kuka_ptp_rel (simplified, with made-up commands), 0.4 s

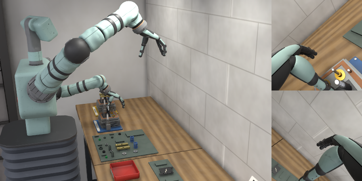R joints 130 79 -96 89 -106 95 -172, 484 -283 1465, 0 0 -100, 100 0 0, 81, tips 13 -10 103, 18 89 104, 3 90 105. L joints 4 44 0 109 65 -84 44, 430 369 997, -2 -11 -99, -100 -5 2, 81, tips 13 11 103, 20 -89 104, 5 -89 106. Torso joints 404. Base. Camera 85 -1639 1756, 22 93 -30, 97 -24 -3

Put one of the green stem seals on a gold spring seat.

R: PTP_REL {A1 0.03, A2 0.05, A3 0.01, A4 0.07, A5 -0.01, A6 0.02, A7 0.02}
L: PTP_REL {A1 -0.46, A2 3.51, A3 0.30, A4 7.49, A5 6.14, A6 -3.67, A7 0.64}
L: GRIP(56.6)
L: SET_thumb({thumb_x -0.1, thumb_y -16.4, thumb_z 1.2})
L: SET_index({index_x -0.1, index_y 19.0, index_z 1.2})
L: SET_middle({middle_x 0.0, middle_y 14.8, middle_z -0.4})
